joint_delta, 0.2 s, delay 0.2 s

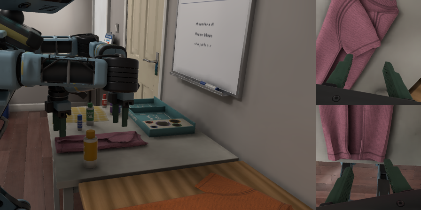R joints 117 14 -102 137 80 -81 109, 253 -26 858, 0 3 -100, 26 -96 -3, 54. L joints 122 8 -100 90 -85 77 -82, 473 -38 882, -1 -7 -100, 29 -96 6, 53. Torso joints 391. Base. Camera 188 -1066 1248, 38 89 -26, 93 -37 7

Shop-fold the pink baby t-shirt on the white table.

R510517497504502515380496 L510612503627495485634497
